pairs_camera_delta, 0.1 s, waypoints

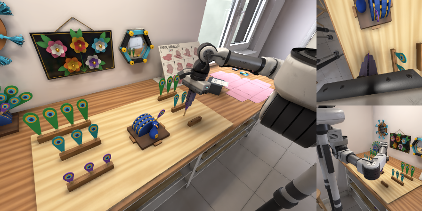R 138 -12 666, -20 83 52, -59 -52 62, 1. Base. Camera 527, 8 -80 -59

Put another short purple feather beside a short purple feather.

position x=-69 y=+9 z=-32 rotation rx=-4.4 ry=-3.8 rz=+4.4 grip=-1 | base forward=+0 left=+0 turn_left=+0.0
